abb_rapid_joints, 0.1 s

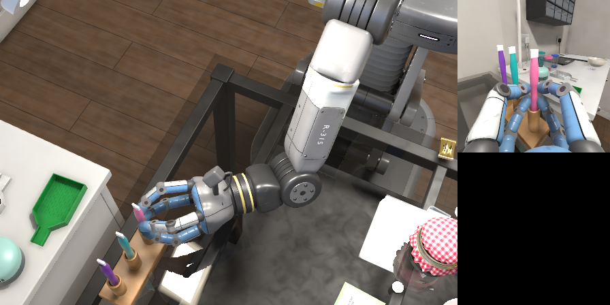R joints 2 82 67 -130 69 -69, 622 -180 85, 68 -73 0, -52 -49 -70, 17, tips 0 -15 122, 16 0 122, 0 15 122, -14 0 121. Torso joints 185. Camera 815 63 838, -41 -22 -89, -44 90 -2
MoveAbsJ [1.8,82.2,66.6,-130.4,68.6,-68.7], vmax, fine, tool0;
g_MoveTo 16.5;
Set_thumb [0.0,-14.7,122.1];
Set_index [15.8,0.0,121.9];
Set_middle [0.0,15.2,121.8];
Set_ring [-14.4,0.0,121.5];
Set_torso [185.4];

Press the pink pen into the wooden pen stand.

MoveAbsJ [1.8,82.2,66.7,-130.3,68.5,-68.6], vmax, fine, tool0;
g_MoveTo 27.4;
Set_thumb [0.0,-21.3,122.1];
Set_index [21.9,0.0,121.8];
Set_middle [0.0,21.7,121.8];
Set_ring [-21.0,0.0,121.4];
